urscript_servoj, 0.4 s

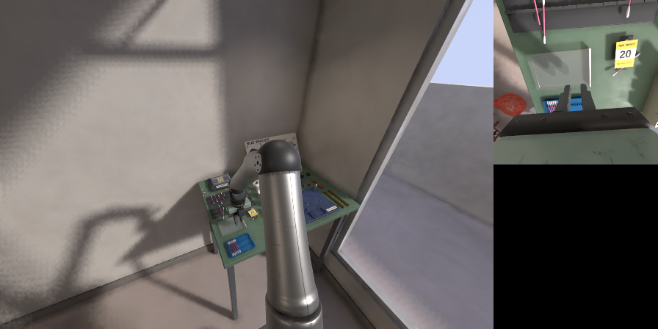R joints 21 34 15 108 -13 41 1, 522 -75 52, -3 0 -100, 1 -100 0, 18. Torso joints 536. Base. Camera 14 113 719, 77 -35 -53, -41 -91 0
servoj([0.3636, 0.5969, 0.2668, 1.8859, -0.2282, 0.7198, 0.0216])
rq_move(212)
set_torso([0.536])
set_base([0.000, 0.000, 0.0000])

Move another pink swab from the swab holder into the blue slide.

servoj([0.3974, 0.7284, 0.2568, 1.6125, -0.2272, 0.7778, -0.0552])
